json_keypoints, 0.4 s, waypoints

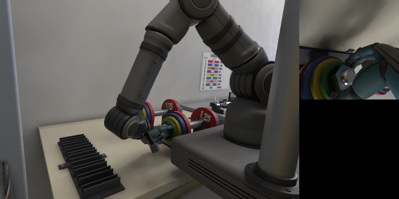R 261 140 92, 1 -100 0, 71 1 -70, 55, tips 12 5 104, 20 72 105, 6 74 106. Base. Camera -157 498 301, 80 -57 -18, -57 -82 4
{"arm": {"points": [259.6, 259.9, 92.3, 234.5, 139.4, 118.5, 288.0, 140.3, 65.7], "thumb": [12.2, 5.3, 104.4], "index": [20.1, 72.4, 105.3], "middle": [5.6, 73.8, 105.6]}, "base": [0.0, 0.0, 0.000]}

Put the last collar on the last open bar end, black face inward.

{"arm": {"points": [261.6, 288.9, 97.3, 236.9, 168.5, 123.0, 289.5, 169.4, 71.2], "thumb": [12.6, 5.7, 104.4], "index": [20.0, 72.2, 105.3], "middle": [5.5, 73.3, 105.8]}, "base": [0.0, -0.5, 0.000]}
